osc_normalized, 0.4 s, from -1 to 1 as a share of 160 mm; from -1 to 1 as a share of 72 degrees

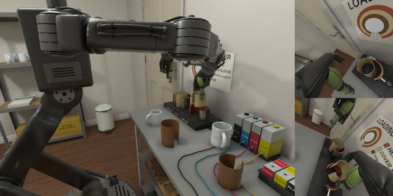R 581 -77 143, 2 3 -100, 35 94 3, 63, tips 14 8 124, 24 86 125, 6 85 125, -10 42 57, -22 41 52. L 511 103 197, 0 0 -100, -41 -91 0, 93, tips 15 7 124, 24 -101 125, 6 -101 125, -10 -40 66, -21 -39 59. Base. Camera 100 -707 394, 30 90 -32, 94 -33 -5

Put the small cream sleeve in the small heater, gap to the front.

[-0.008, 0.015, -0.045, -0.013, -0.005, 0.000, 0.00, 0.000, 0.000, 0.000, 0.000, 0.000, 0.000, 0.000, 0.000, 0.000, 0.000, 0.000, 0.000, 0.000, 0.000, 0.000, 0.000, 0.000, 0.000, 0.000, 0.000, 0.000, -0.95, 0.000, 0.000, 0.000, 0.000, 0.000, 0.000, 0.000, 0.000, 0.000, 0.000, 0.000, 0.000, 0.000, 0.000, 0.000, 0.000, 0.000, 0.000]
